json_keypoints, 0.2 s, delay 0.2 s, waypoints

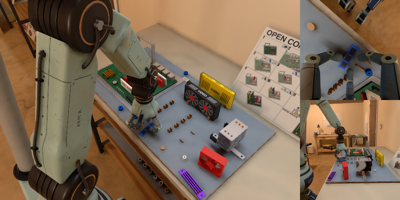R 287 111 22, 0 0 -100, -16 99 0, 40, tips 0 -28 133, 24 14 132, -25 14 132. Base. Camera -29 -344 726, 42 56 -71, 78 -63 -4
{"arm": {"points": [286.6, 111.2, 141.6, 291.2, 81.5, 21.6, 281.8, 140.9, 21.6], "thumb": [0.0, -28.1, 132.7], "index": [24.0, 14.1, 132.3], "middle": [-24.6, 14.1, 132.2]}, "base": [0.0, 0.0, 0.000]}

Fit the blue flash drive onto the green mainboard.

{"arm": {"points": [285.4, 110.6, 132.3, 291.3, 81.5, 12.2, 281.4, 140.6, 12.4], "thumb": [0.0, -29.6, 133.1], "index": [23.9, 14.0, 132.4], "middle": [-24.5, 14.0, 132.3]}, "base": [0.0, 0.2, 0.001]}
